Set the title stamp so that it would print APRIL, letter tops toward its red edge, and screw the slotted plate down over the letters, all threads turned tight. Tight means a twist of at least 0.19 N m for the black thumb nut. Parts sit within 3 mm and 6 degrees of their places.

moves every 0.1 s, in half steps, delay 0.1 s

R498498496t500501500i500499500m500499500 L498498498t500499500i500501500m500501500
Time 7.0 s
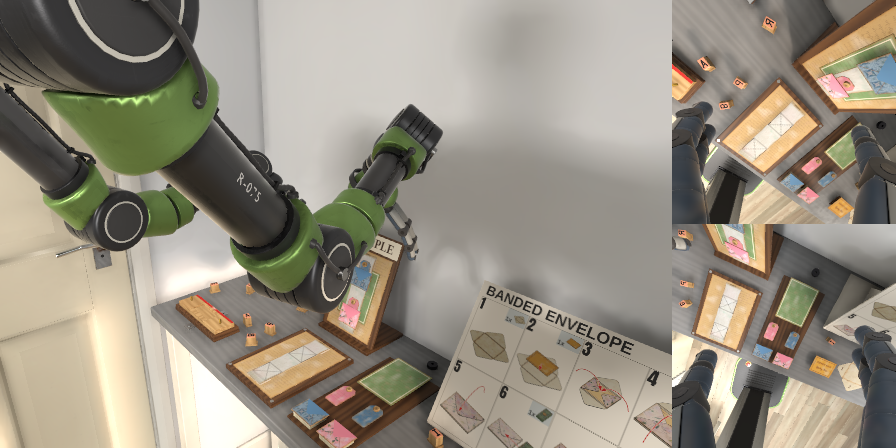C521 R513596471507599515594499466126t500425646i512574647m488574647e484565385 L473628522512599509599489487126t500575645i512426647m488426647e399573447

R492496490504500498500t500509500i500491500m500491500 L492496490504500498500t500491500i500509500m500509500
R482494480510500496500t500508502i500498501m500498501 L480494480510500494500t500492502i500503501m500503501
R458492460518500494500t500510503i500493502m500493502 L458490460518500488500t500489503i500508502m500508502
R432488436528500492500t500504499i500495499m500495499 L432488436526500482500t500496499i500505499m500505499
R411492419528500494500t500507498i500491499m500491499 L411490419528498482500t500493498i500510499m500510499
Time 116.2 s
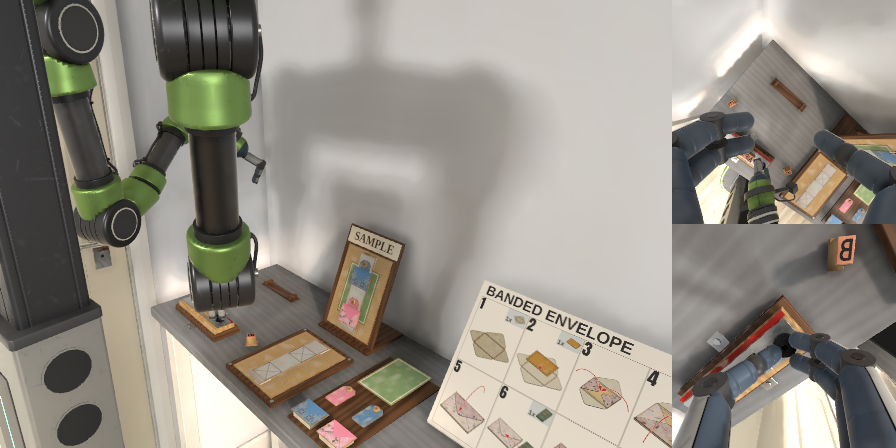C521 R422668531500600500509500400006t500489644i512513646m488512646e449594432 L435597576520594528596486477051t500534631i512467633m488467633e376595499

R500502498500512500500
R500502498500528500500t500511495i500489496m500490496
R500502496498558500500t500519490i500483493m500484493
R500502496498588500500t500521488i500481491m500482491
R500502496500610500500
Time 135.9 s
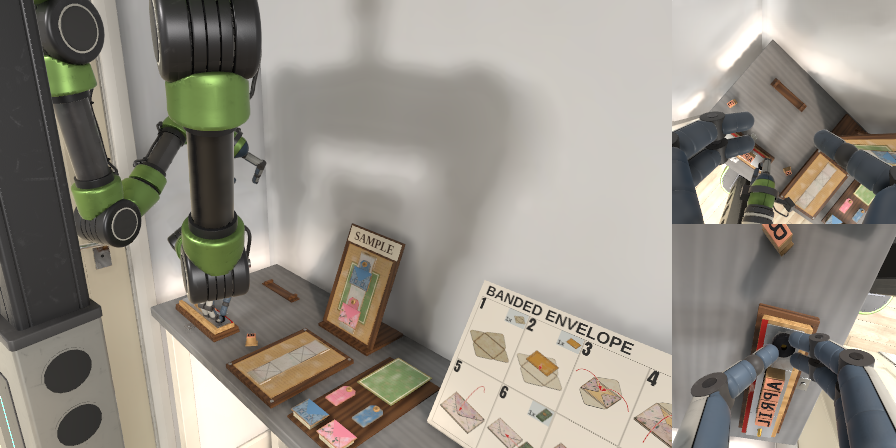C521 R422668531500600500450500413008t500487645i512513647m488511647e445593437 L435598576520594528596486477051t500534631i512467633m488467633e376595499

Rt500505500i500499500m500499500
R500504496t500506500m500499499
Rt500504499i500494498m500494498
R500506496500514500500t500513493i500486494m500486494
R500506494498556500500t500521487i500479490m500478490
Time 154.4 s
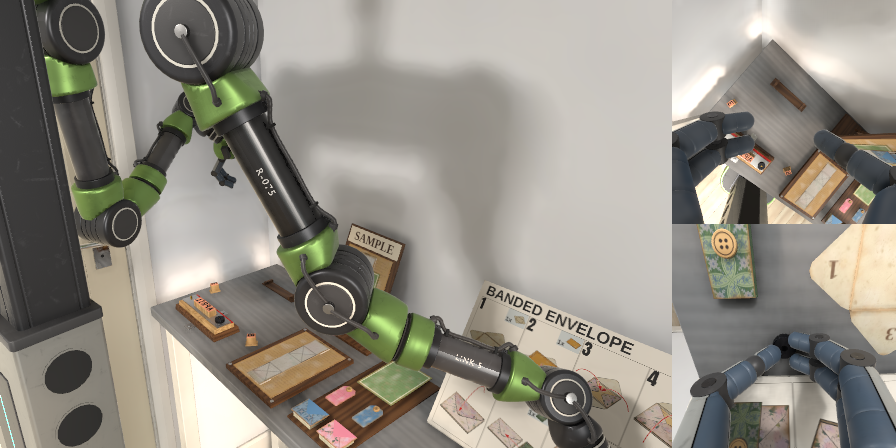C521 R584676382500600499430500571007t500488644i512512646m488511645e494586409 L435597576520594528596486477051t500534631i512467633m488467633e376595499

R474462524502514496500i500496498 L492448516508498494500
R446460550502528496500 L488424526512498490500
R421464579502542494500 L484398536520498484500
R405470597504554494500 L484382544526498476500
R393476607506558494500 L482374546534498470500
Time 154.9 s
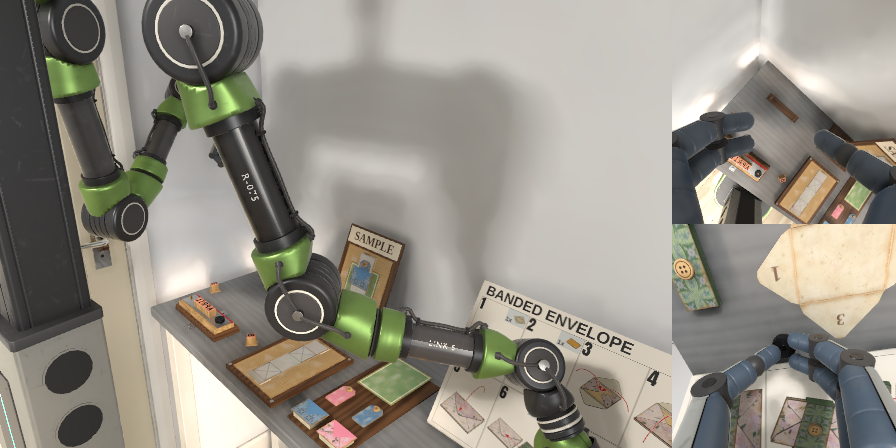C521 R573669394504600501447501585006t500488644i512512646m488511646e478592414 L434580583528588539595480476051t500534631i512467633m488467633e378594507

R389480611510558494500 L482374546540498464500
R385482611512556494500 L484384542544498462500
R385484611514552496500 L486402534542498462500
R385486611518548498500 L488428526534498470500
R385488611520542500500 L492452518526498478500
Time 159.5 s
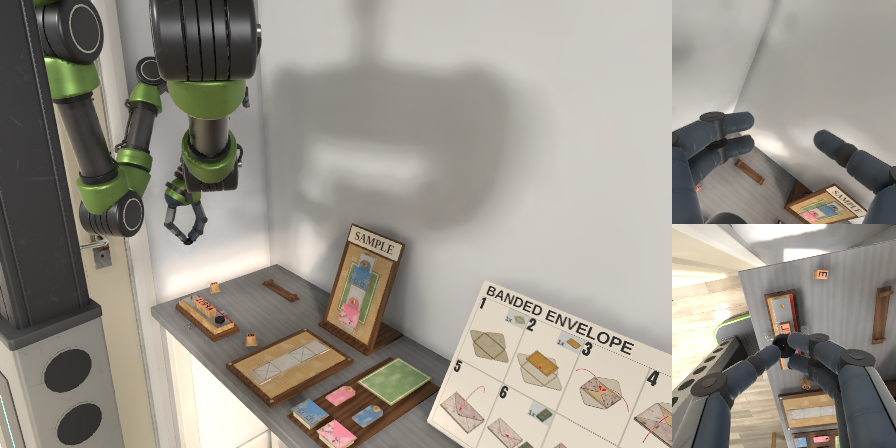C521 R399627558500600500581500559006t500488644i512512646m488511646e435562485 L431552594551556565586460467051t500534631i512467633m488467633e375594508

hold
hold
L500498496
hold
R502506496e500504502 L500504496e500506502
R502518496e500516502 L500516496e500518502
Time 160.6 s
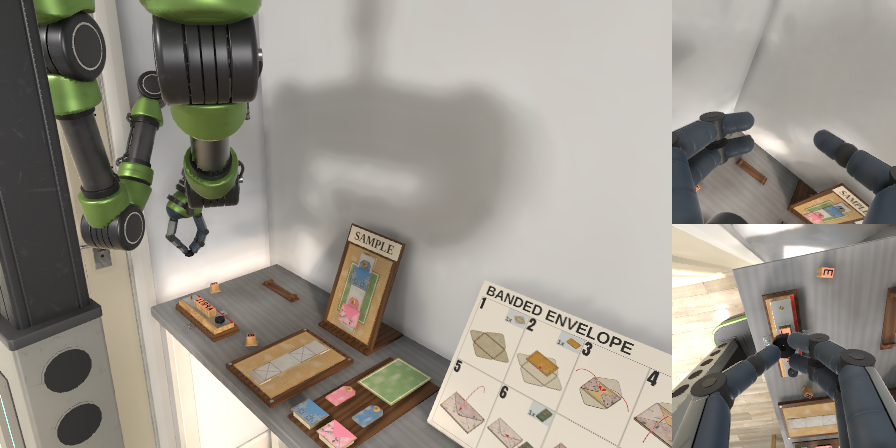C521 R399638558501600500581500559006t500488644i512512646m488511646e435571485 L430563594551556565586460467051t500534631i512467633m488467633e375603506

R500552496e500548502 L502552496e500552498
R500546496e500548502 L502546496e500550502
R500546498e500548502 L500546496e500550502
R500546498e500548502 L500546496e500550504
R500550498e500548502 L500550496e500552500
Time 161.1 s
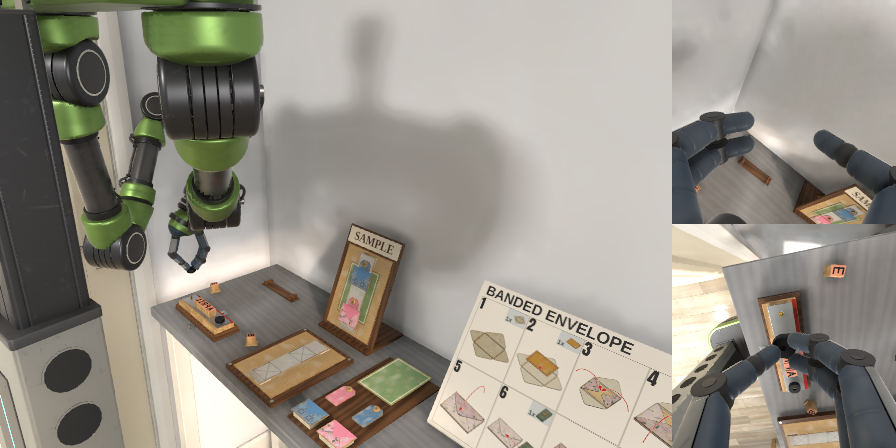C521 R399650558500600500581500559006t500488644i512512646m488511646e435583485 L431575594551556565586460467051t500534631i512467633m488467633e375615506

R500550496e500548502 L500548496e500550502
R500548496e500548502 L500548496e500550502
R500548496e500548502 L500548496e500550502
R500546498e500548502 L500548498e500550502
R500544498e500548502 L500544498e502550506
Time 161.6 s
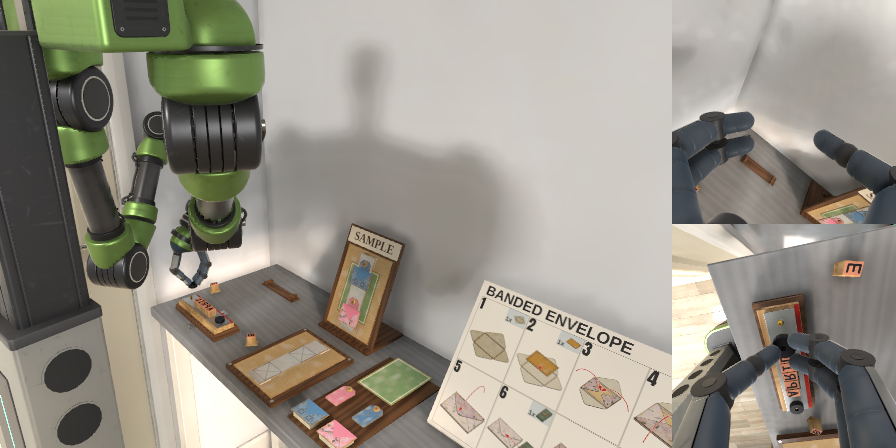C521 R399661558500600500581500559006t500488644i512512646m488511646e435594485 L431586593551556565586460467051t500534631i512467633m488467633e375626506

R500534498e500550500 L500534498e502548514
R500520498e500534500 L500520496e502532512
R502508496
hold
hold
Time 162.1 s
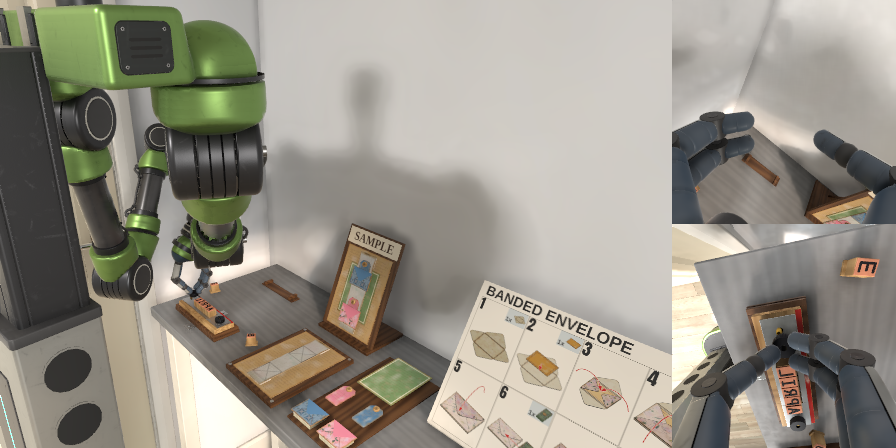C521 R400666558500600500581500559006t500488644i512512646m488511646e435601485 L431591594551556565586460467051t500534631i512467633m488467633e375632508

hold
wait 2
R496498498
R492498498
R488498500502498500500
R490498502
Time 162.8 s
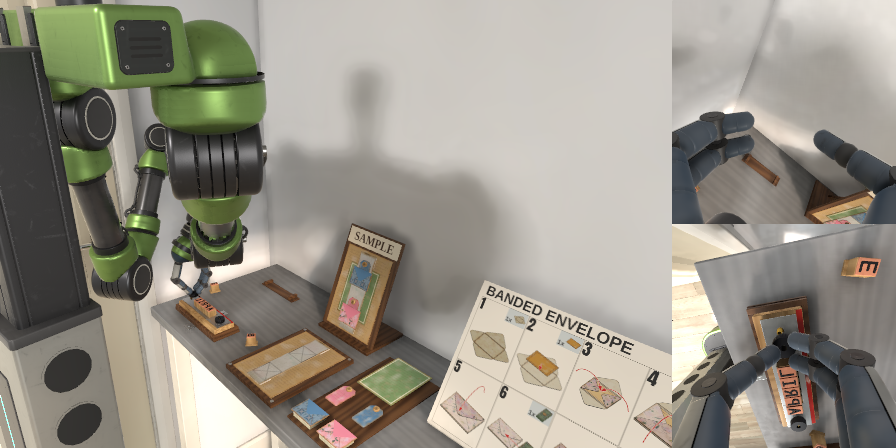C521 R399666558500600500581500559006t500488644i512512646m488511646e435600485 L431591594551556565586460467051t500534631i512467633m488467633e375632508

R492500504
R494502506
R494504504
R496506502
R498508498
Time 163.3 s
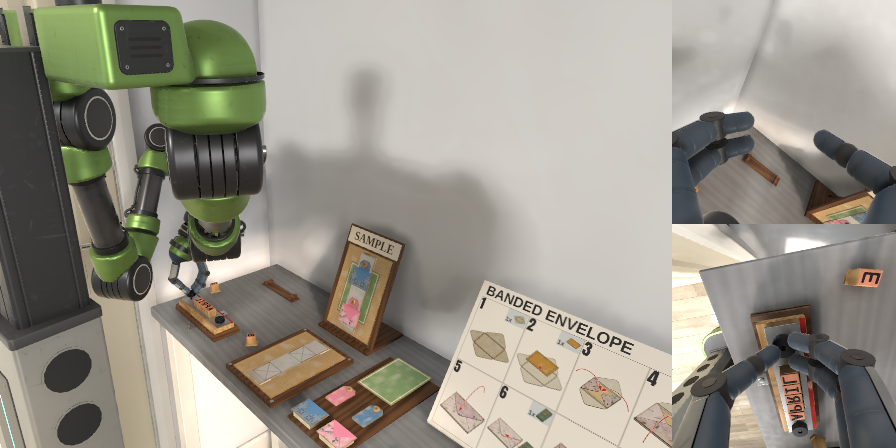C521 R397666560501600500580499560006t500488644i512512646m488511646e434597487 L431591594551556565586460467051t500534631i512467633m488467633e375632508

R500510498
R500510496
hold
R500498498
hold
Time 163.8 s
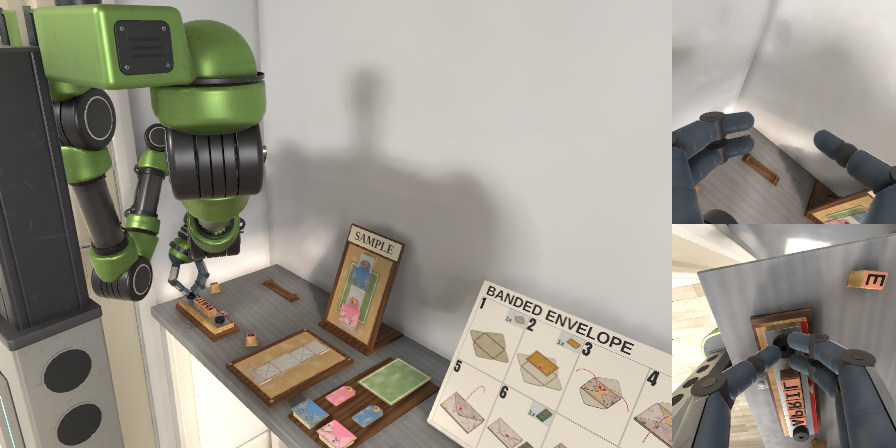C521 R397668560500600500580499560006t500488644i512512646m488512646e434597488 L431591593551556565586460467051t500534631i512467633m488467633e375632508

hold
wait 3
R500500498500512502500
R500502498500530502500t500510495i500491496m500492496
R500502498500564500500t500518490i500485493m500485493
R500502498502596500500t500520489i500483492m500483492
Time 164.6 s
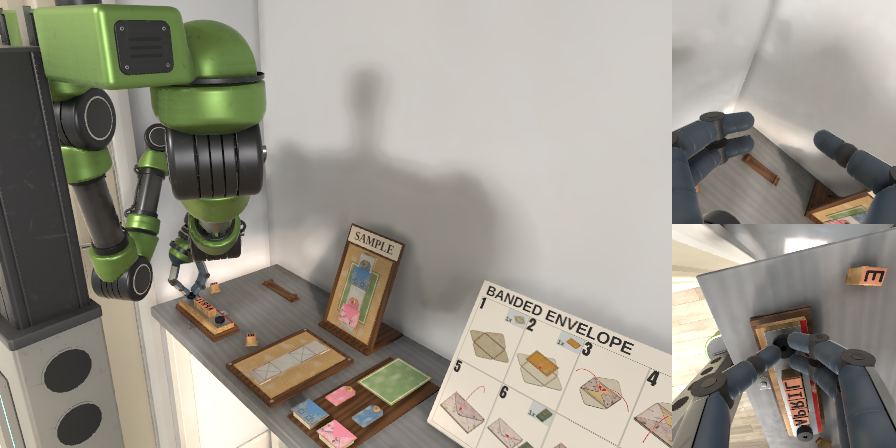C521 R397668560500600500586500551006t500488644i512512645m488512646e435601485 L431591593551556565586460467051t500534631i512467633m488467633e375632508

R500502498502618500500
R500502498502626500500
R500502498500628502500
R500502498500628502500
R500502498502628502500
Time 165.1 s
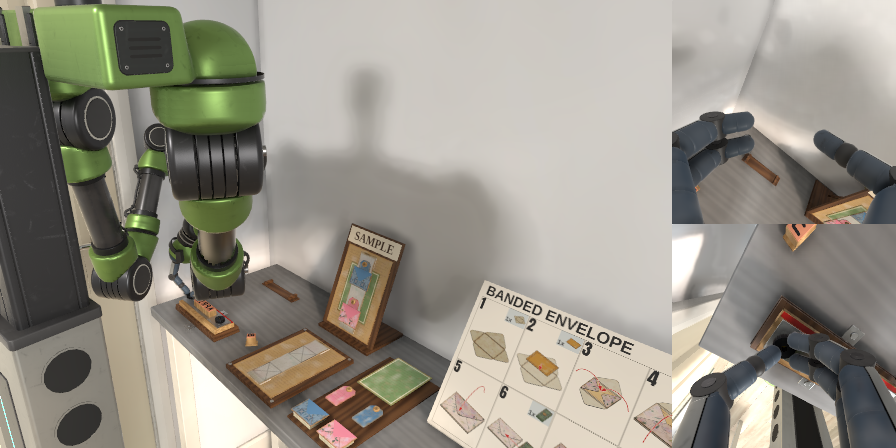C521 R397668560501600500594499465006t500488643i512512645m488512646e437615470 L430591593551556565586460467051t500534631i512467633m488467633e375632508

R500500498502620500500
R500498496502584500500t500514493i500488495m500489495
R500496496502534500500t500502499i500498499m500499499
R500496496502468500500t500493502i500506501m500506501
R500496498500416500500t500491502i500507501m500507501
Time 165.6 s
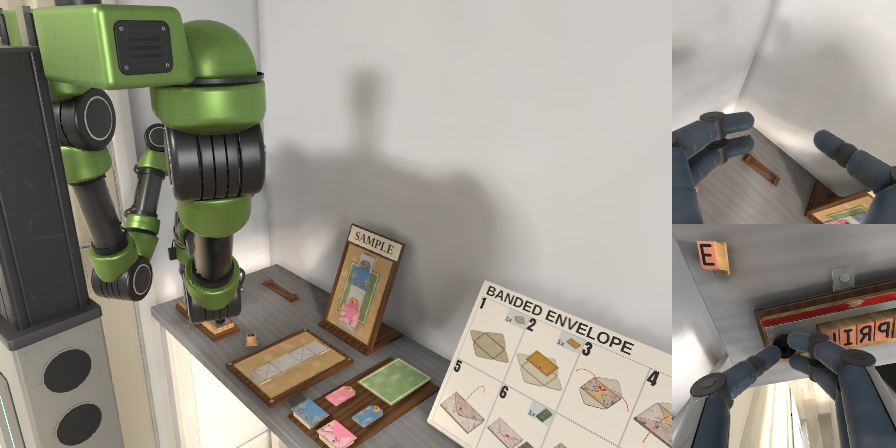C521 R397668560500600500556500417006t500488643i512512645m488512645e436619464 L430591594551556565586460467051t500534631i512467633m488467633e375632508

R500498498500382500500m500507501
R500498500500372502500t500494502
R500498500500368502500t500499500m500501500
R500496500500368502500
R498496498500368502500t500505498i500497499m500497499
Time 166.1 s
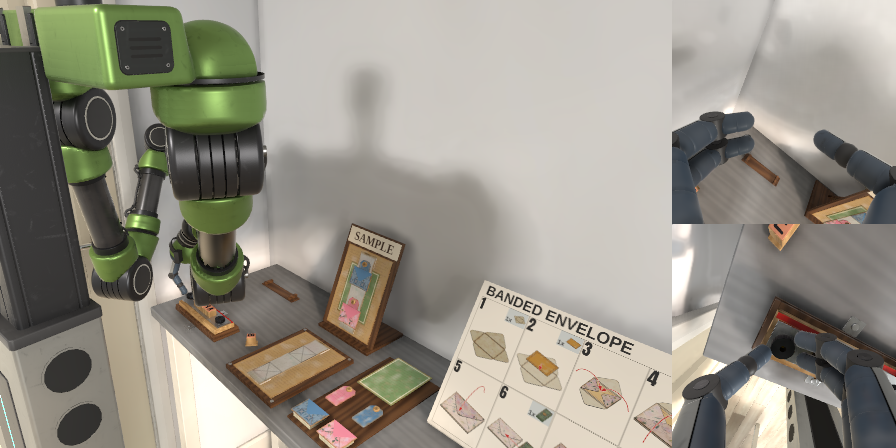C521 R397668560501600500600499491022t500479646i512519646m488519646e437610476 L431591594551556565586460467051t500534631i512467633m488467633e375632508

R498496496500374502500t500504500i500497500m500497500
R498496496498410502500t500504500i500496500m500496500
R500496496498448502500t500503501i500497501m500496501
R500500496t500504500i500496500m500496500
R502502496t500505500i500495500m500495500
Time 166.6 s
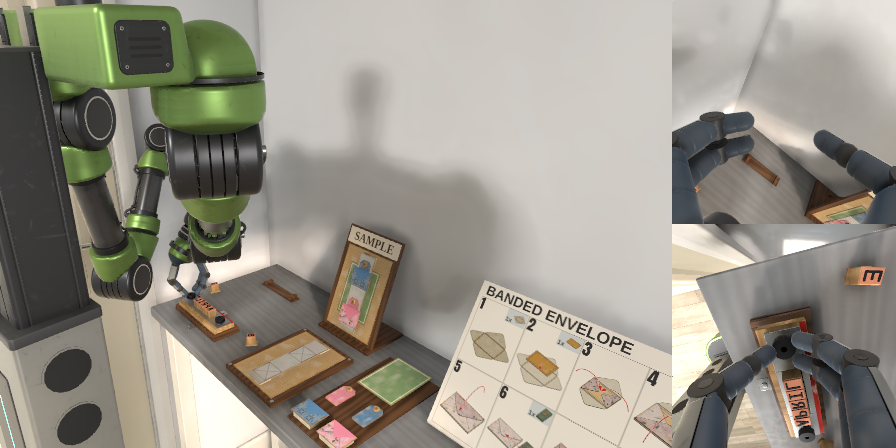C521 R397668560500600500581500558013t500484645i512515647m488514647e434597488 L430591594551556565586460467051t500534631i512467633m488467633e375632508

Rt500505500i500495500m500495500
Rt500505500i500495500m500495500
Rt500506500i500495500m500494500
Rt500507499i500499499m500496499
Rt500507499i500500499m500498499
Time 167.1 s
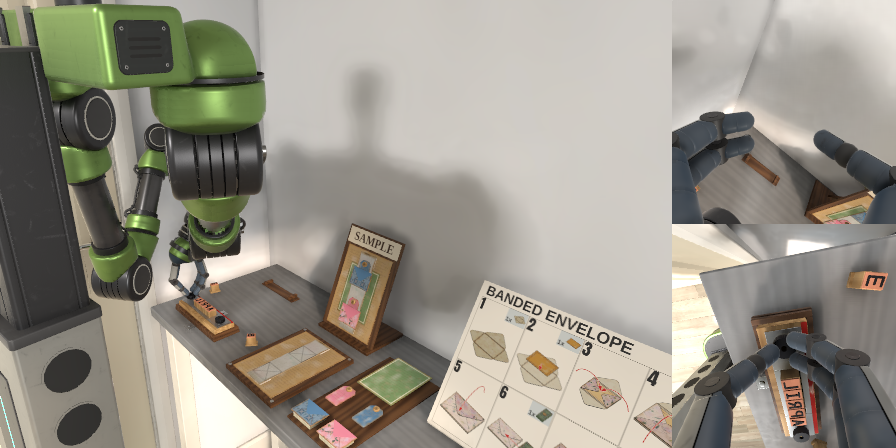C521 R397667560499600500580500560005t500489646i512511648m488511648e434597488 L431591593551556565586460467051t500534631i512467633m488467633e375632508

R500506496500508498500t500510495i500491496m500490495
R502506498500546498500t500519490i500483493m500482492
R502506498500590498500t500526484i500476489m500475488
R502506498502622500500i500477489
R502506496502634500500
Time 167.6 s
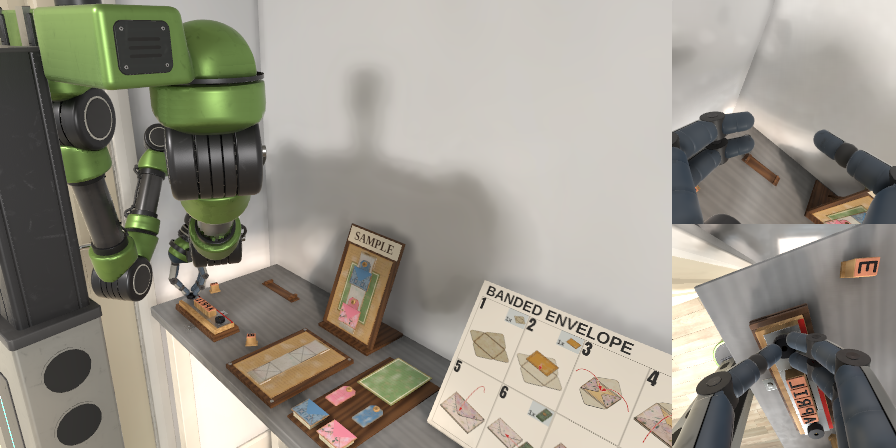C521 R397667560501600500595500531005t500489646i512511647m488511648e436606480 L431591593551556565586460467051t500534631i512467633m488467633e375632508

R500506496502638500500
R500506496500638500500
R500506496500638502500
R500504496502630502500m500477488
R498502496504590502500t500519490i500484493m500483492
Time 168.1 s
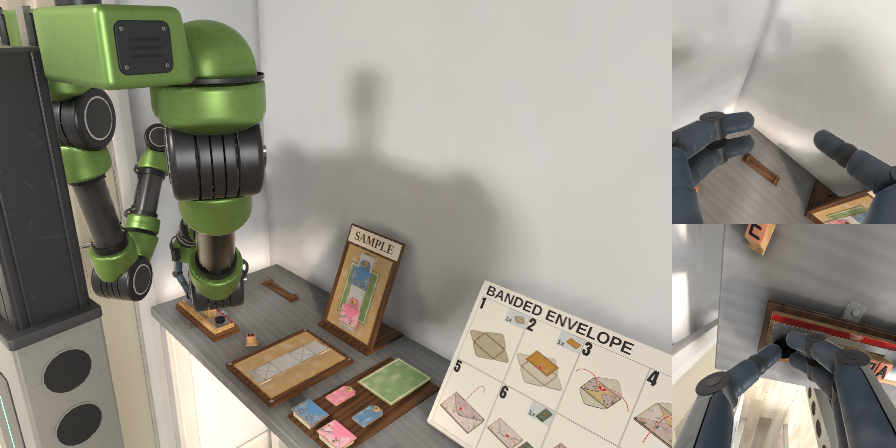C521 R397667560501600499576499435005t500489646i512511647m488511648e437618466 L430591593551556565586460467051t500534631i512467633m488467633e375632508

R498500496502538500500t500504496i500497497m500497496
R498500496500470500500t500493499i500507499m500506498
R500500496500416500500t500491500i500508500m500508499
R500498498500384502500t500490501i500509500
R500498498502372502500t500492502i500504501m500504501
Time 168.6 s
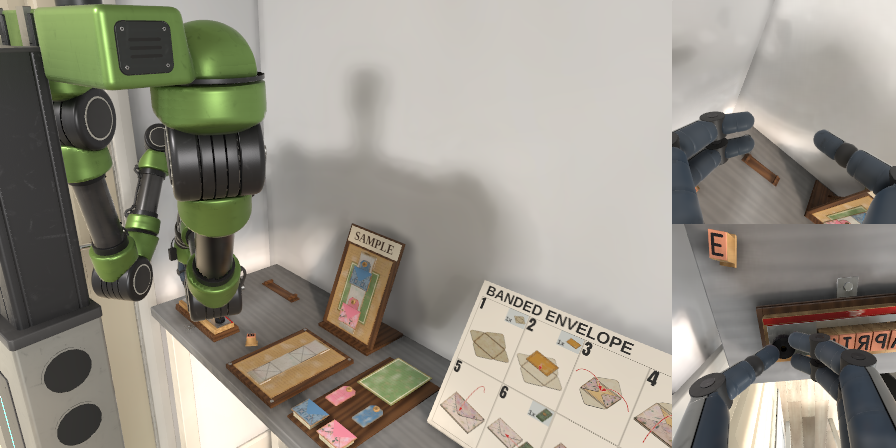C521 R397668560501600499578499437016t500483645i512516646m488517646e437617468 L431591594551556565586460467051t500534631i512467633m488467633e375632508

R500496500502368502500t500497500i500501500
R500496500500368502500t500503500i500498500m500498500
R500496500498368502500t500506498i500497499m500496499
R498496498498376502500t500503500i500497500m500497500
R498496496498410502500t500504500i500496500m500495500
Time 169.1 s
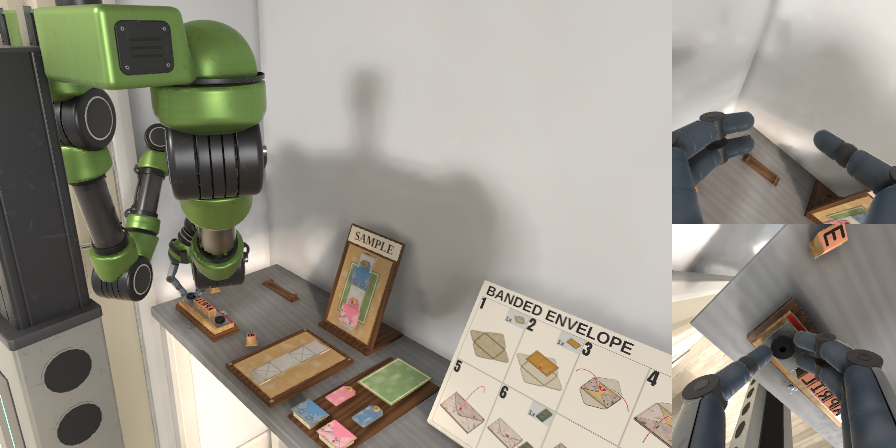C521 R397668560501600501595499531018t500482645i512517646m488517646e435603483 L431591594551556565586460467051t500534631i512467633m488467633e375632508

R498496496500448502500t500498501i500496501
R500498496i500496500m500495500
R502500496500494500500i500495500m500495500
R502502496i500495500m500495500
Ri500495500m500495500
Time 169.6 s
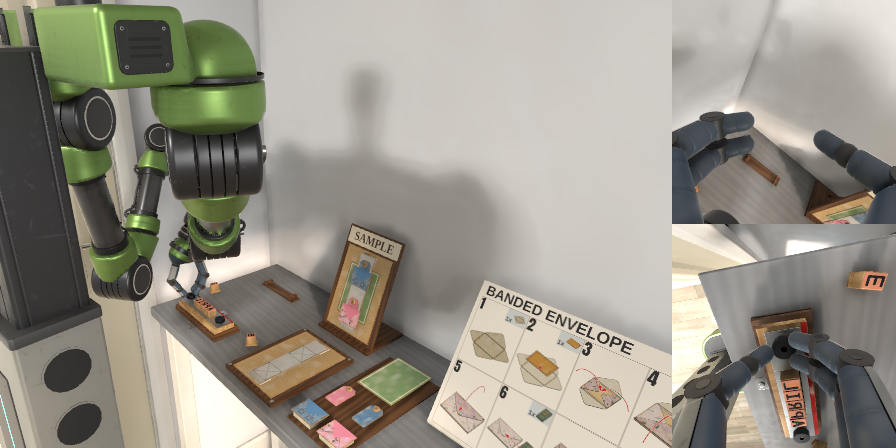C521 R397668560500600501580500560013t500481646i512512647m488511647e434597488 L431591593551556565586460467051t500534631i512467633m488467633e375632508

Ri500495500m500494500
R498502496i500494500m500499500
Rt500507498i500495498m500494498
Rt500516494i500488494m500487494
Rt500524488i500481489m500480489
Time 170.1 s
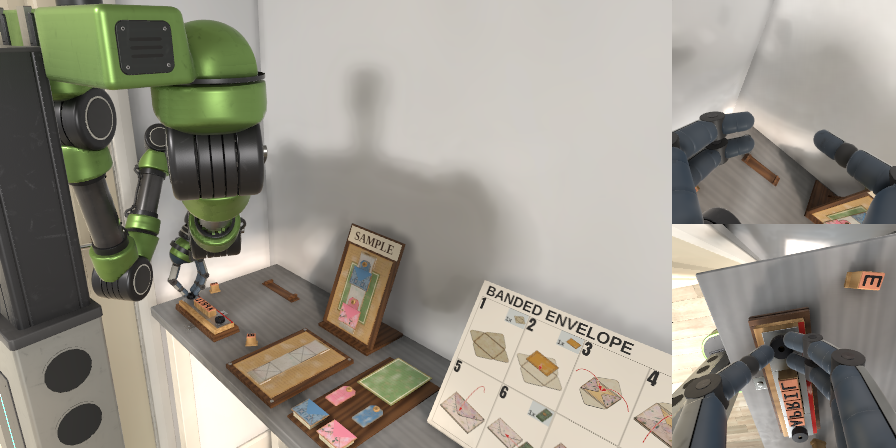C521 R397668560500600501581499559005t500486644i512508647m488509647e434597488 L431591593551556565586460467051t500534631i512467633m488467633e375632508

R498502494500532500500t500521489i500481489m500480489
R498502494500578500500
R498502494500616500500
R498502494500632502500
R498502496502636502500
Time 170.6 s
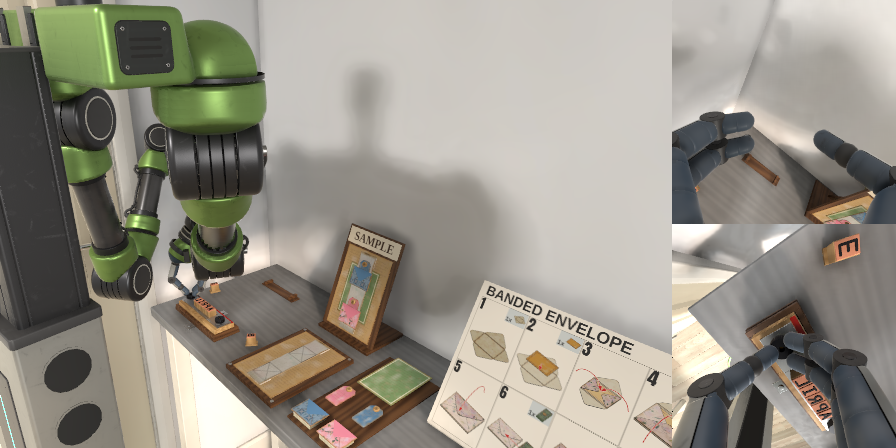C521 R397668560501600500600499507006t500486644i512508647m488509647e437609478 L431591593551556565586460467051t500534631i512467633m488467633e375632508

R496502496502638502500
R496502496502638502500
R496502498502636502500
R496500498504602502500t500517491i500484491m500483491
R496498500t500507497i500496496m500495496
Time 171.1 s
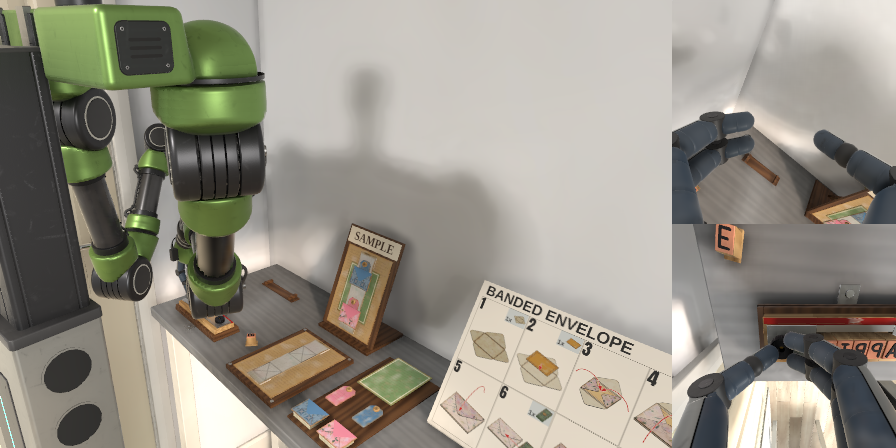C521 R397668559500600499561499421006t500486644i512509647m488509647e436618465 L430591593551556565586460467051t500534631i512467633m488467633e375632508

R496498500502488502500t500497501i500507499m500506499
R498496500502430500500t500494502i500509500m500509500
R500496498502390500500t500492503i500510501m500509501
R500496498502374502500t500493502i500506501m500506501
R500498500500370502500t500497501i500502500m500502500
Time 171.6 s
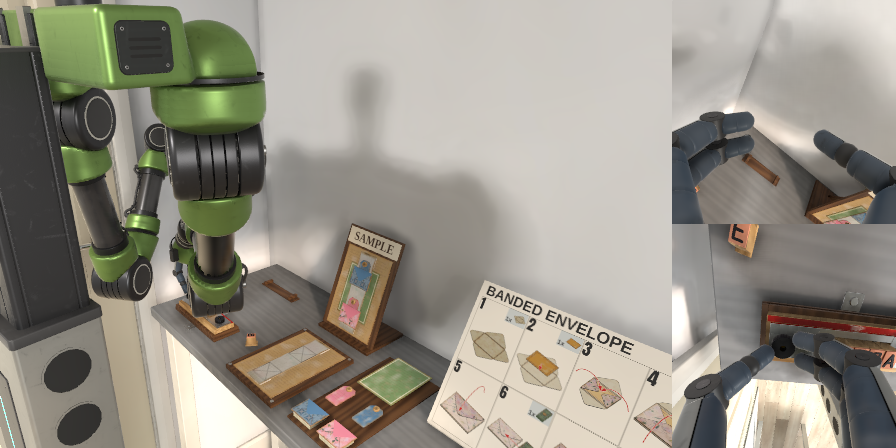C521 R397668560501600500590499457021t500480646i512519646m488518647e437616469 L430591594551556565586460467051t500534631i512467633m488467633e375632508

R500496500500368502500t500502500i500499500m500498500
R500496500500368502500t500504499i500498500
R498496498498370502500t500502499i500499500m500499500
R498496496498398502500t500506500i500495500m500495500
R498496496498438502500t500499500m500495500
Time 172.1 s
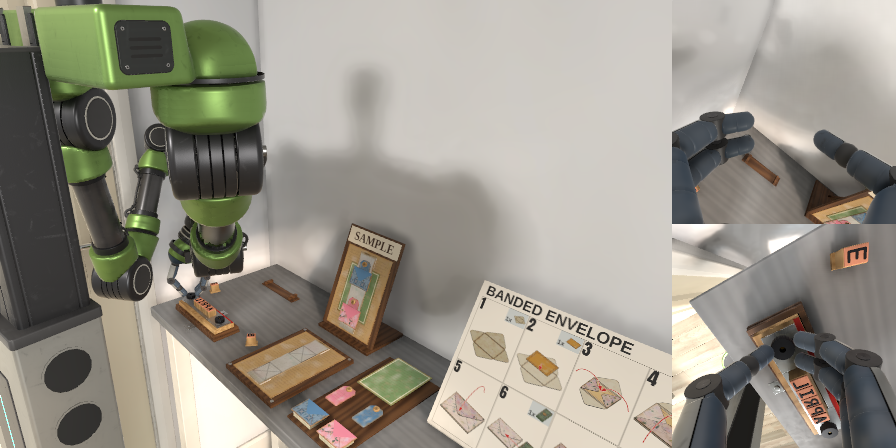C521 R397668560500600501587499549017t500483645i512517646m488516647e435600485 L430591594551556565586460467051t500534631i512467633m488467633e375632508

R500498496500472500500t500499500i500495500m500495500
R502500496i500495500m500495500
R502502496i500495500m500495500
Ri500495500m500495500
Ri500495500m500494500
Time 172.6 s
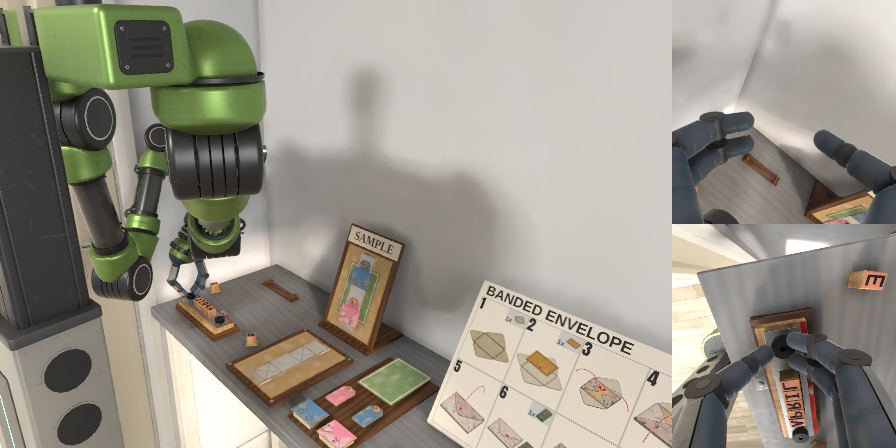C521 R397668560500600501580499560012t500482645i512510647m488510647e434597488 L431591593551556565586460467051t500534631i512467633m488467633e375632508

Ri500494500m500499499
Rt500502500i500498499m500497499
R498502494500502500500t500512495i500490495m500489495
R498502494500534500500t500521490i500483491m500482491
R498502494500578500500t500523488i500479489m500478489
R498502494500614502500
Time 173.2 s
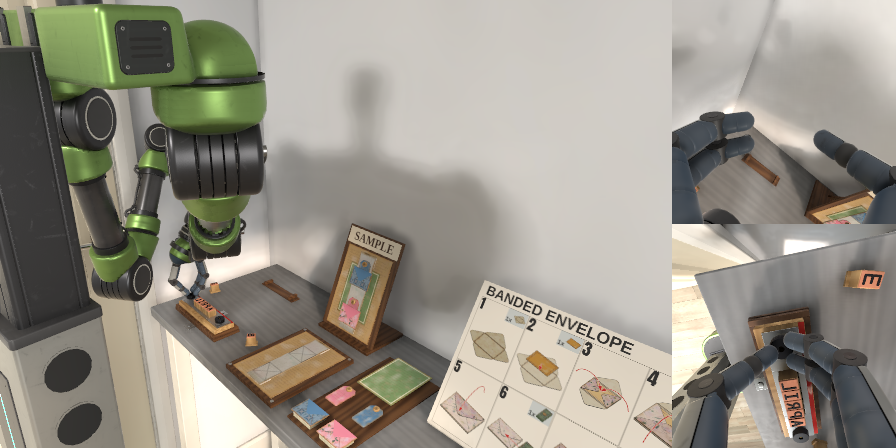C521 R397668560501600501586499551006t500486644i512508647m488509647e435602484 L431591594551556565586460467051t500534631i512467633m488467633e375632508

R498502496500632502500
R498502496500636502500
R496502496502638502500
R496502496502638502500
R496502498502636502500
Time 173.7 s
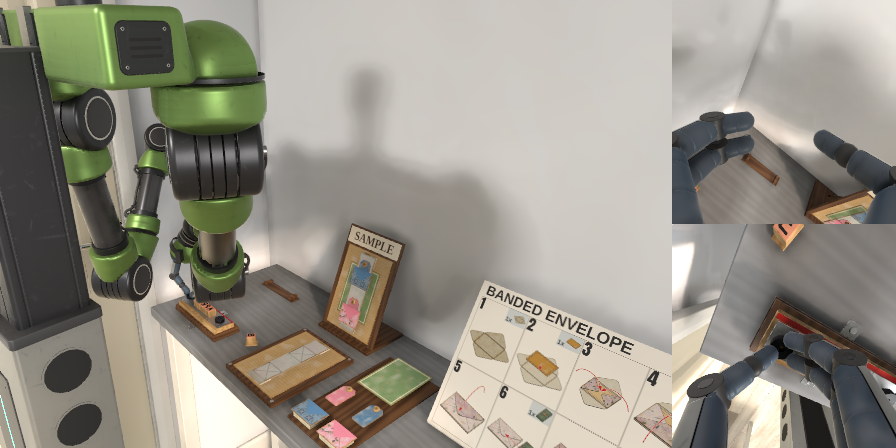C521 R397668560501600499590498456006t500486644i512509647m488509647e437616468 L431591593551556565586460467051t500534631i512467633m488467633e375632508

R496500500504602502500t500518491i500484491m500482491
R496498500t500508497i500496496m500495496
R496498500504488502500t500497501i500507499m500506499
R498496500502430500500t500494502i500510500m500509500
R500496498500390500500t500492503i500510501m500510501
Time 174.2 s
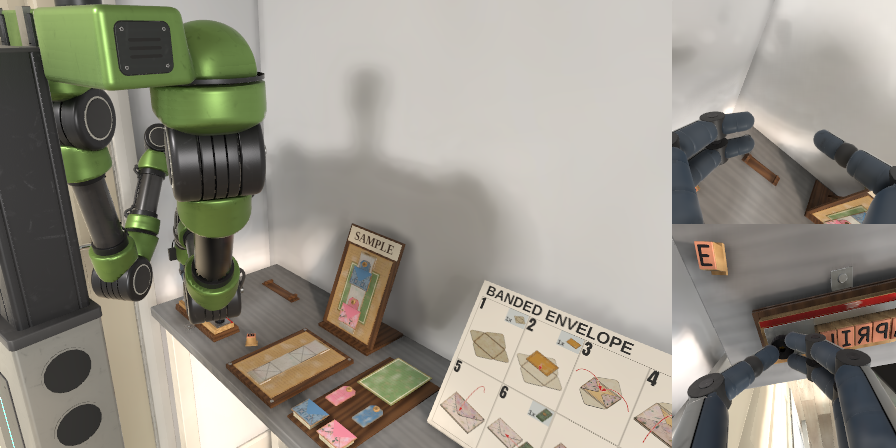C521 R397668560500600500562500422008t500486644i512512646m488511646e437618465 L431591594551556565586460467051t500534631i512467633m488467633e375632508

R500496498500374502500t500493502i500506501m500506501
R500498500500370502500i500502500m500502500
R500496500500368502500t500502500i500499500m500498500
R500496500500368502500t500505498i500498499m500497499
R498496498500370502500t500502499i500499500m500499500
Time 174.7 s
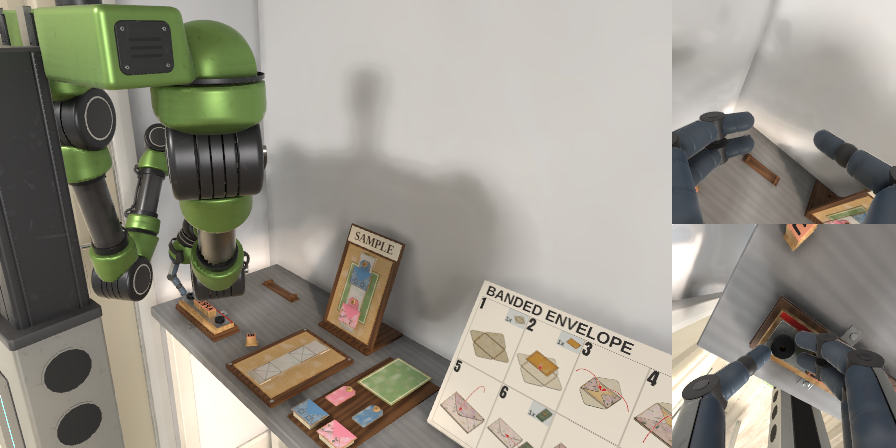C521 R397668560502600501600498505021t500480646i512519646m488518647e436608479 L431591594551556565586460467051t500534631i512467633m488467633e375632508

R498496498498398502500t500505500i500496500m500495500
R498496496498438502500t500499500
R500498496498472502500t500498500i500496500m500495500
R502502496i500496500m500495500
R502502496500498500500i500496500m500495500
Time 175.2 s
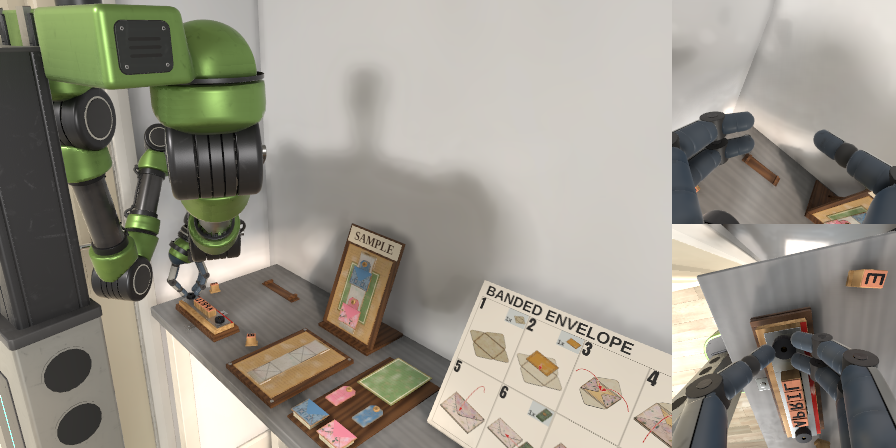C521 R397668560500600500581500559015t500481645i512514646m488513647e434597488 L430591594551556565586460467051t500534631i512467633m488467633e375632508

Ri500496500m500495500
Ri500496500m500500499
Ri500495500m500501499
R498500496t500499500i500495500
Ri500494499
Rt500501500i500497499
R500500496500520500500t500506498i500494497m500496498
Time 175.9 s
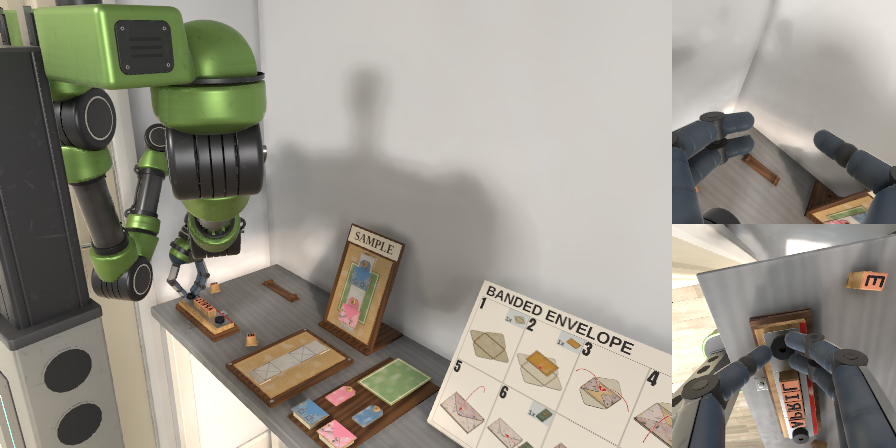C521 R397668560500600500581500559013t500480645i512510647m488511646e434597488 L431591594551556565586460467051t500534631i512467633m488467633e375632508

R500502496500564500500t500507498m500495498
R500502494500604500500t500506498i500493497m500495498
R500500492500628500500t500505499m500494499
R498500492500636502500i500493497m500494498
R498502494500638502500t500504499m500493498
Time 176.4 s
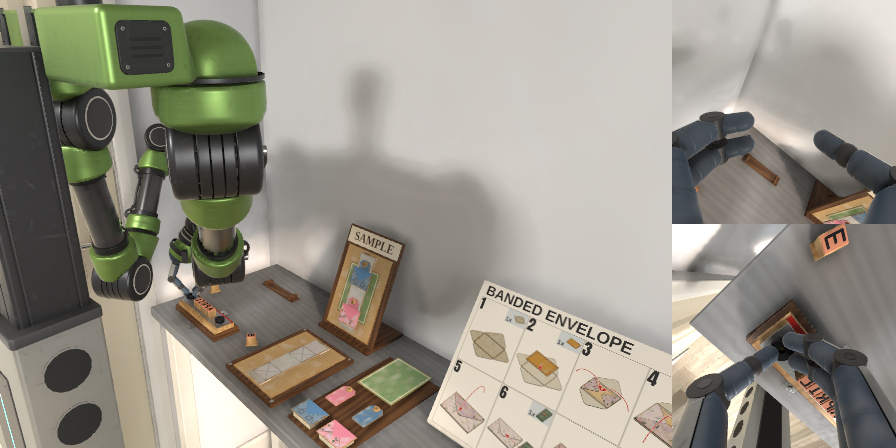C521 R397668560501600500600499492006t500486644i512508646m488510646e437611475 L431591593551556565586460467051t500534631i512467633m488467633e375632508

R496502494502638502500t500505498i500492497m500493497
R496502494502638500500t500506498m500492497
R494500496502616502500t500505498i500493497m500493497
R494498498502570502500t500501500i500500499m500499499
R494496498502508502500t500497501i500507500m500505500
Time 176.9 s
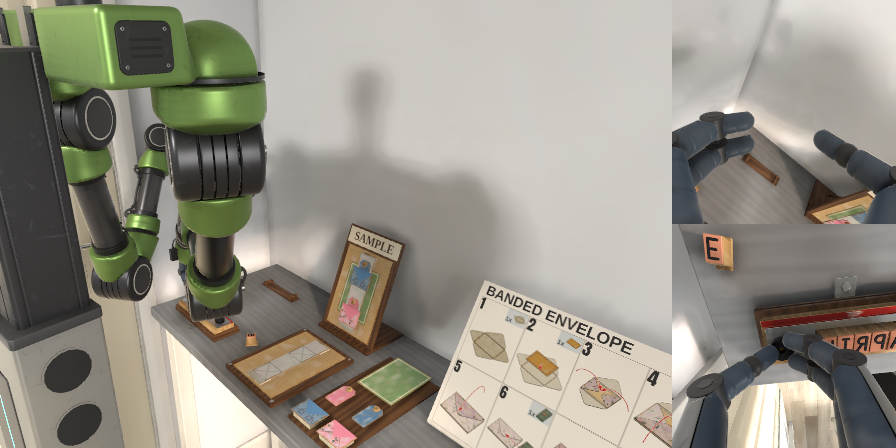C521 R398668560500600499556499417006t500486643i512508646m488511646e436619464 L431591593551556565586460467051t500534631i512467633m488467633e375632508

R496496498502444500500t500494502i500510500m500508500
R498496498502400500500i500510500m500508501
R502496500502378500500i500506500m500505501
R500496500500370502500
R500496500500368502500
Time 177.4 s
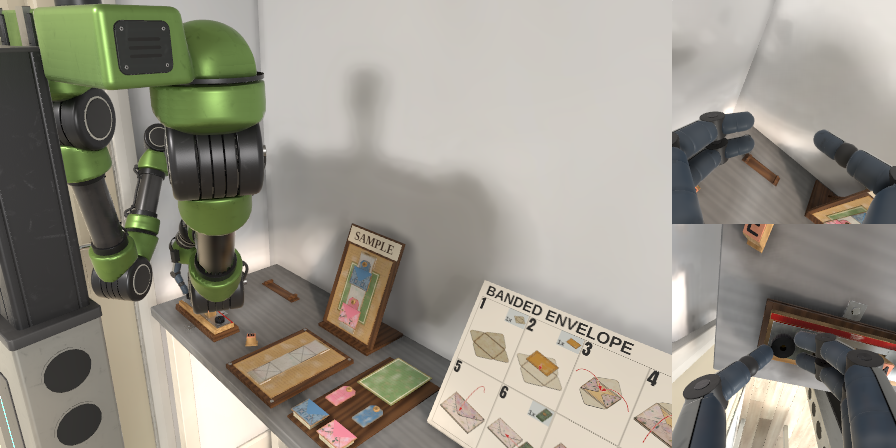C521 R397668560502600500595499470021t500480645i512519646m488519647e437614471 L430591594551556565586460467051t500534631i512467633m488467633e375632508

R500496500500368502500t500501500m500499500
R500496500498368502500t500506498i500496499m500495498
R498496498498388502500t500505500i500496500m500495500
R498496496498426502500t500499500m500496500
R500498494498462502500t500497501i500497501m500497501
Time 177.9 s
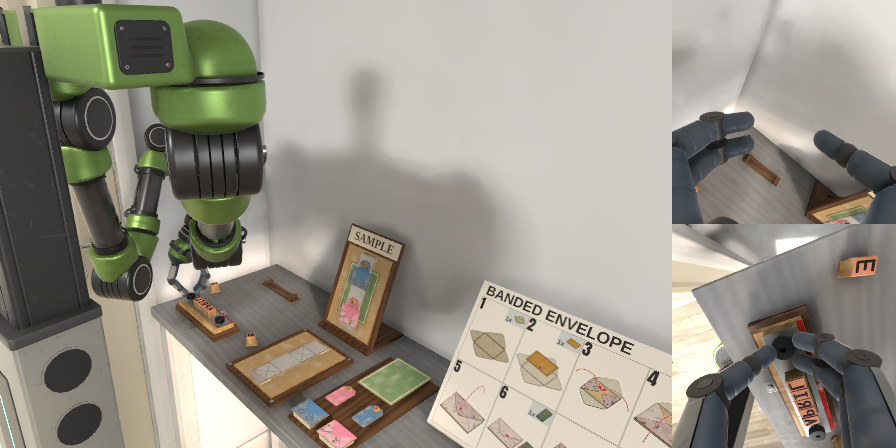C521 R397668560500600501584500554013t500484645i512516646m488514646e434599487 L430591594551556565586460467051t500534631i512467633m488467633e375632508

R502500496500486500500i500496500m500496500
R502500496i500496500m500495500
R500502496i500495500m500495500
Ri500496500m500499500
Ri500495500m500501500
Ri500495500
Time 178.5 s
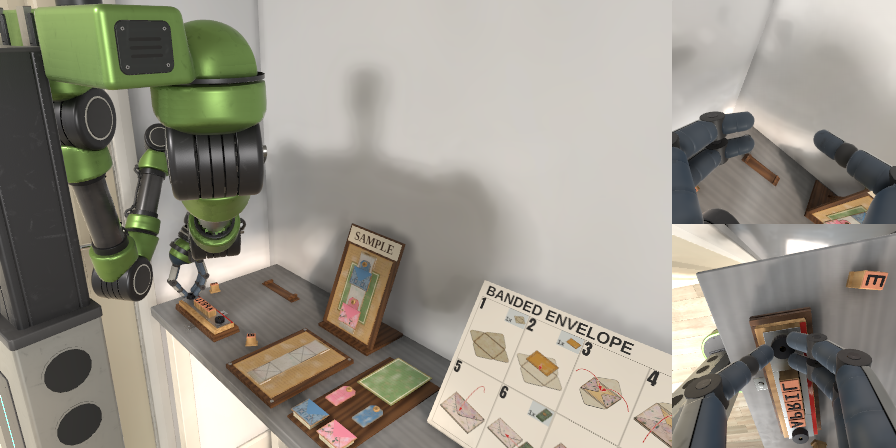C521 R397668560500600501580500560012t500481645i512510647m488511647e434597488 L431591593551556565586460467051t500534631i512467633m488467633e375632508

Ri500494500
R500502496500522500500t500504499i500496498m500496499
R500502496500564500500t500506498i500495497m500495498
R500502494500604500500t500506498i500495497m500494498
R500502492500628502500t500505498i500495498m500494498
R500502492500636502500t500505499i500495498m500493498
